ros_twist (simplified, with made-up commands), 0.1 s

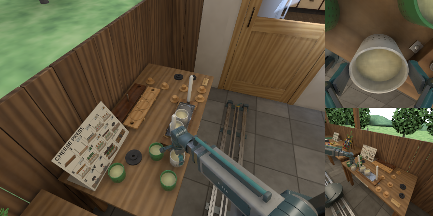R 442 -295 55, 0 0 -100, 64 -77 0, 96. Base. Camera 329 216 1030, 25 -64 -73, -93 -36 -1

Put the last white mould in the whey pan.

twist: {linear: {x: 0.000, y: 0.000, z: 0.000}, angular: {x: 0.00, y: 0.00, z: 0.00}}
gripper: {position: 0.096}
cmd_vel: {linear: {x: 0.000, y: 0.000}, angular: {z: 0.00}}
